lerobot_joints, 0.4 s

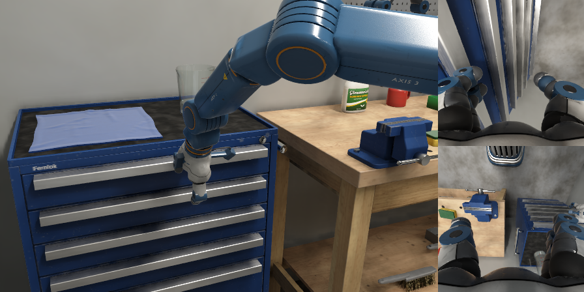R joints -31 38 15 73 -23 85 -41, 439 87 1273, 0 0 -100, 0 100 0, 115, tips 0 -72 116, 15 70 117, -15 70 117. L joints 55 60 31 70 -49 25 -11, 578 501 904, 47 0 -88, -88 0 -47, 73, tips 0 45 116, 16 -50 117, -16 -50 117. Torso joints 283. Camera -266 764 1319, 87 -34 -35, -36 -93 1
{"right_j1.pos": -31.1, "right_j2.pos": 38.3, "right_j3.pos": 14.7, "right_j4.pos": 72.9, "right_j5.pos": -23.4, "right_j6.pos": 85.0, "right_j7.pos": -40.9, "right_grip.pos": 100, "right_thumb_x.pos": 0.0, "right_thumb_y.pos": -71.6, "right_thumb_z.pos": 115.8, "right_index_x.pos": 15.3, "right_index_y.pos": 70.4, "right_index_z.pos": 117.4, "right_middle_x.pos": -15.3, "right_middle_y.pos": 70.4, "right_middle_z.pos": 117.4, "left_j1.pos": 54.5, "left_j2.pos": 60.3, "left_j3.pos": 30.8, "left_j4.pos": 70.4, "left_j5.pos": -49.1, "left_j6.pos": 25.2, "left_j7.pos": -11.1, "left_grip.pos": 63, "left_thumb_x.pos": 0.0, "left_thumb_y.pos": 45.1, "left_thumb_z.pos": 115.8, "left_index_x.pos": 15.7, "left_index_y.pos": -49.9, "left_index_z.pos": 116.6, "left_middle_x.pos": -15.5, "left_middle_y.pos": -50.1, "left_middle_z.pos": 116.8, "t1.pos": 283.0}

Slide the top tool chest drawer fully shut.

{"right_j1.pos": -31.1, "right_j2.pos": 38.3, "right_j3.pos": 14.7, "right_j4.pos": 72.9, "right_j5.pos": -23.4, "right_j6.pos": 84.9, "right_j7.pos": -40.9, "right_grip.pos": 100, "right_thumb_x.pos": 0.0, "right_thumb_y.pos": -71.6, "right_thumb_z.pos": 115.8, "right_index_x.pos": 15.3, "right_index_y.pos": 70.4, "right_index_z.pos": 117.4, "right_middle_x.pos": -15.3, "right_middle_y.pos": 70.4, "right_middle_z.pos": 117.4, "left_j1.pos": 60.7, "left_j2.pos": 48.7, "left_j3.pos": 29.8, "left_j4.pos": 87.6, "left_j5.pos": -48.7, "left_j6.pos": 19.0, "left_j7.pos": -9.1, "left_grip.pos": 61, "left_thumb_x.pos": 0.0, "left_thumb_y.pos": 46.7, "left_thumb_z.pos": 115.5, "left_index_x.pos": 14.8, "left_index_y.pos": -46.2, "left_index_z.pos": 117.5, "left_middle_x.pos": -15.5, "left_middle_y.pos": -45.6, "left_middle_z.pos": 117.8, "t1.pos": 283.0}
